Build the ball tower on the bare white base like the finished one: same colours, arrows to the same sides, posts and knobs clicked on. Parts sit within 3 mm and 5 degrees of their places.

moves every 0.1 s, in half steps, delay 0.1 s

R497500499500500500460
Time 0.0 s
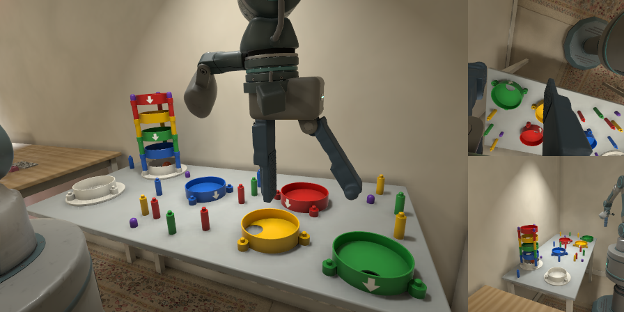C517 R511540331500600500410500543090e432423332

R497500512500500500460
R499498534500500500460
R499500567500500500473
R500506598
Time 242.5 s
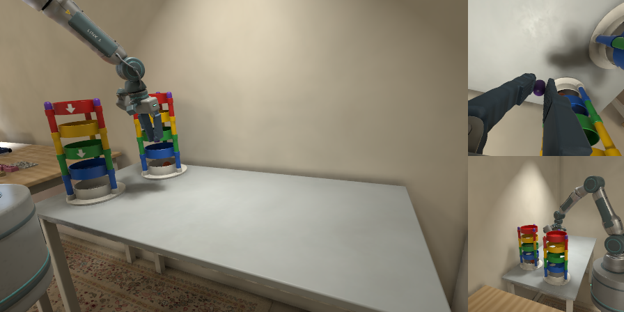C517 R419547484511598517415500553020e360428421

R437396456498570501500
R434394463499570501500
R431392473499568502500
R429394485499568502500
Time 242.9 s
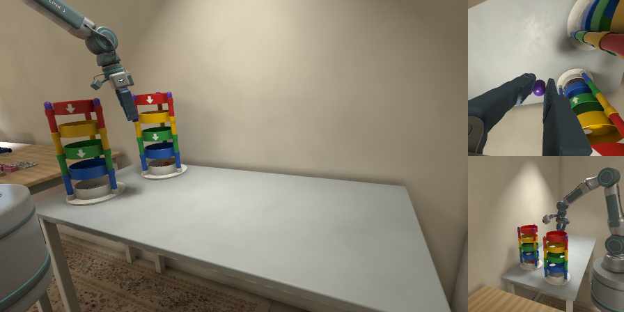C517 R407525475518598510451500587020e342419406

R426396493499568502500
R422398506499570502500
R419400517500570502500
R418406533498568502500
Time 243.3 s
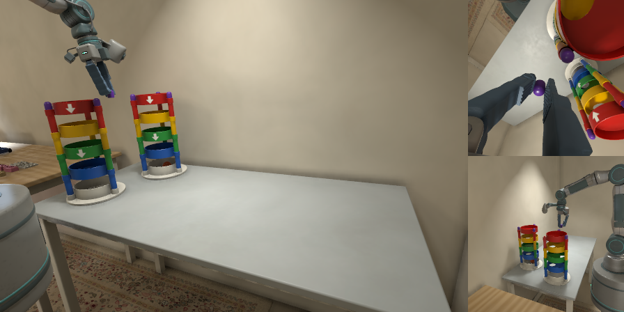C517 R391503475520598501498499600020e331417396

R417414545498568502500
R414428561498568500500
R413442571500568500500
R415466583501568502500
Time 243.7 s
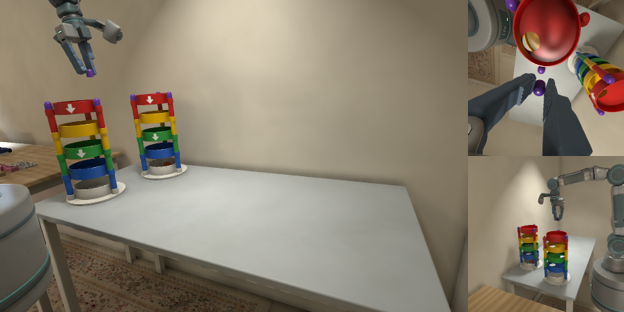C517 R374487485518598491546500589020e331417400

R418492588499566503500
R430528582498562501500
R445556570500560500500
R461580549502558501500
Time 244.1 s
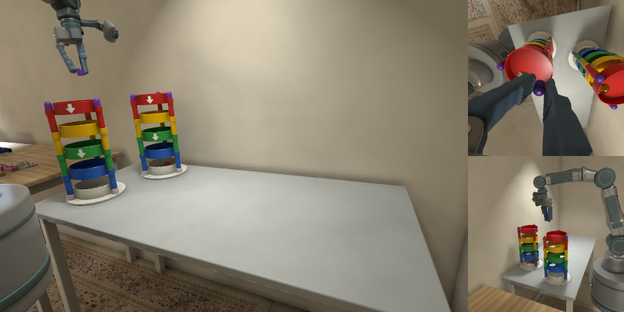C517 R359487502512598483581500559020e333421417

R476592530502554501500
R488580514501542503500
R496556505502528501500
R498526499502514501500
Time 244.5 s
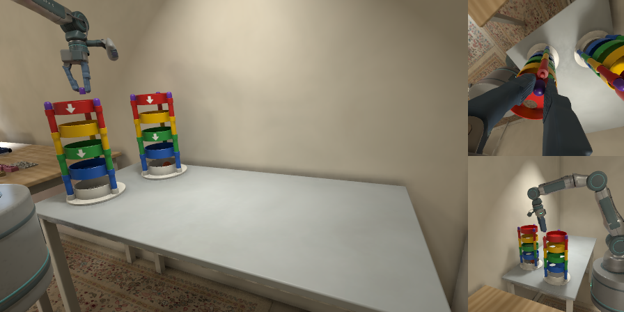C517 R355503508505598481596500527020e334424427

R499510498
hold
R500502498500500500500
hold
R503504497499500496500
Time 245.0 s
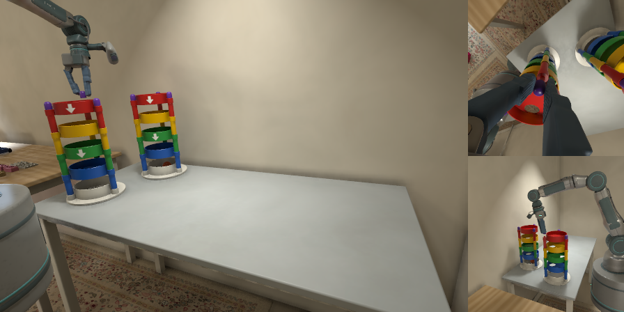C517 R354506508504598481597500523020e334425428

R505510497500500492500
R503512497500500490500
R501512496
R501512496
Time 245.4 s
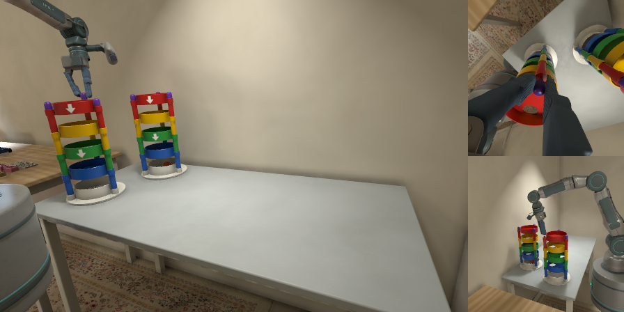C517 R355507508510598481597495523020e334425428

R500514498
R500514498
R500514498
R501512496
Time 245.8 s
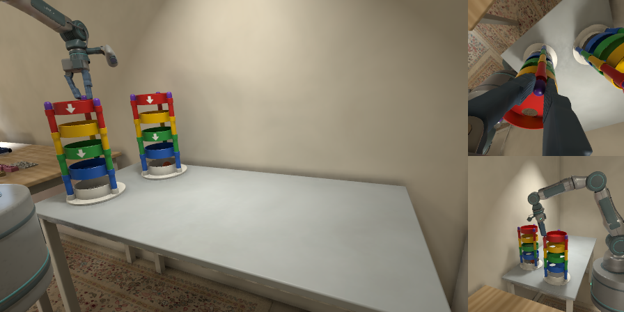C517 R355510508510598481597495523020e334425429

R501510496
R501510496
R501512496
R501514496
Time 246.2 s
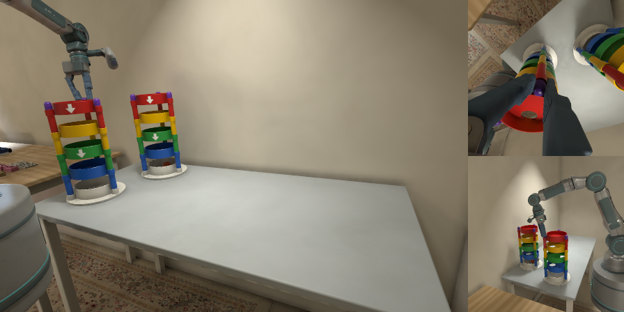C517 R355512507510598481597495523020e334425429

R501516496
R501522496
R501524496
R501528496
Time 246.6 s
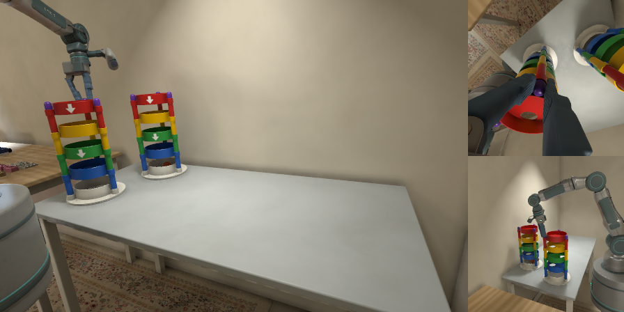C517 R355512508509598481597495523020e334425429

R501534496
R500502498
hold
hold
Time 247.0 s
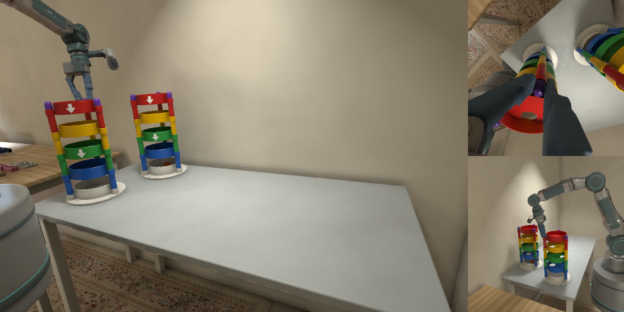C517 R355512508510598481597495523020e334426430

hold
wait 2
R499502494500500500522
hold
hold
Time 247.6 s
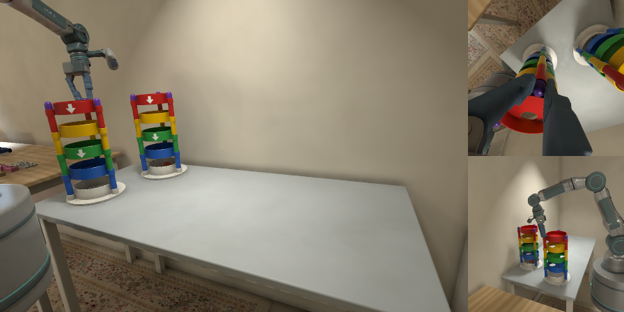C517 R355512508510598481597495523020e334425429

R501502496
hold
hold
R500498498
R500484498499500506500
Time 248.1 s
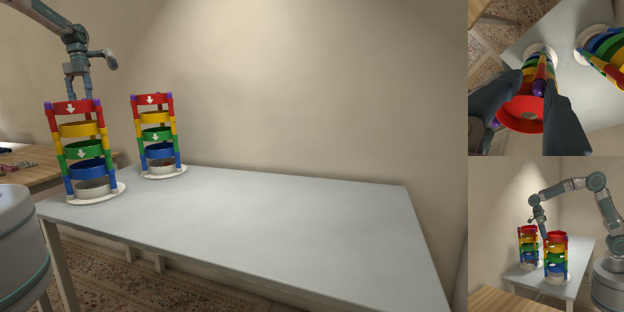C517 R355513507510598481597495523042e334425429

R502466498498500510500
R504452499499500508500
R502444500501500504500
R497444522509500504500
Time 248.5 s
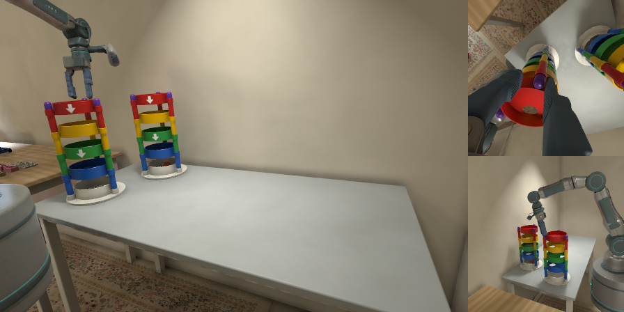C517 R355506508505598480597500523042e335425429

R493448546518500504500
R492460566521500505500
R491472574521500505500
R492490560519500505500
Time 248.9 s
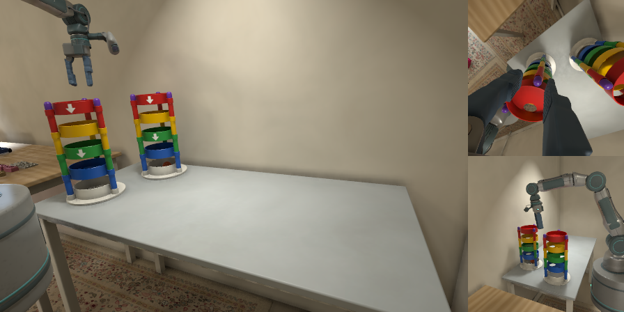C517 R354495516502599490597500523042e335425429

R495506540514500503500
R498510516508500502500
R499506504
hold
